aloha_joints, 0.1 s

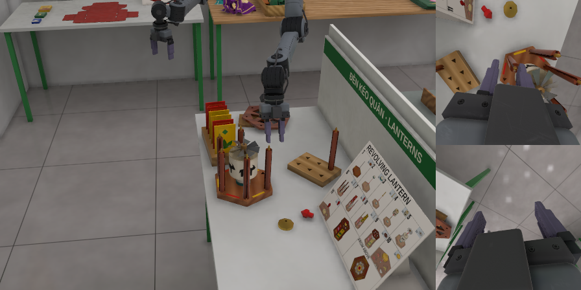R joints -23 17 -15 121 67 -100 -46, 261 -293 268, 0 0 -100, 0 -100 0, 94. L joints 14 13 17 70 1 -70 26, 537 513 238, 24 24 -94, 72 -70 1, 35. Torso joints 745. Base. Camera 1708 1228 1080, -65 -54 -54, -63 78 -2
[0.250, 0.235, 0.293, 1.223, 0.020, -1.218, 0.456, 0.37, -0.403, 0.293, -0.262, 2.108, 1.164, -1.741, -0.799, 1.00, 0.745, 0.000, 0.000, 0.000]

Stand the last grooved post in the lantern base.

[0.155, 0.227, 0.357, 1.342, 0.059, -1.265, 0.487, 0.43, -0.403, 0.293, -0.262, 2.109, 1.164, -1.741, -0.799, 1.00, 0.745, 0.000, 0.000, 0.000]
